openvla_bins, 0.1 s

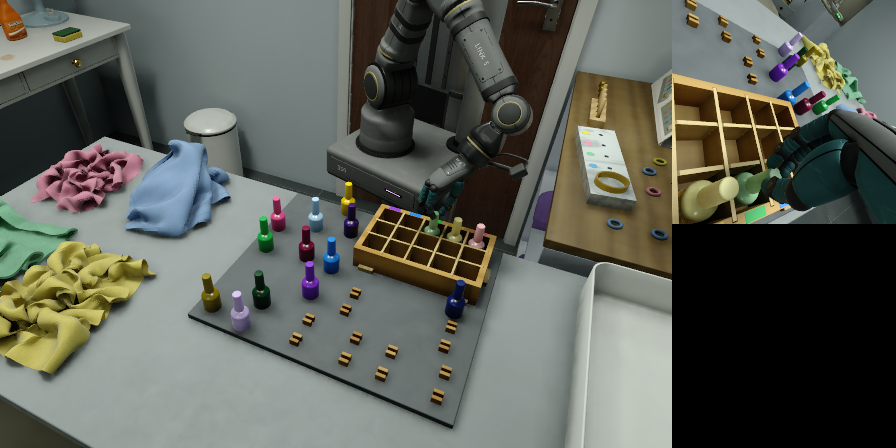R 194 -24 908, -6 75 66, -97 13 -23, 8, tips 13 30 104, 20 50 105, 6 51 105. Base. Camera 1439, 1 -77 -64

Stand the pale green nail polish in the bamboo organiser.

128 125 126 128 128 128 35 128 127 128 128 129 128 128 129 128 128 128 128
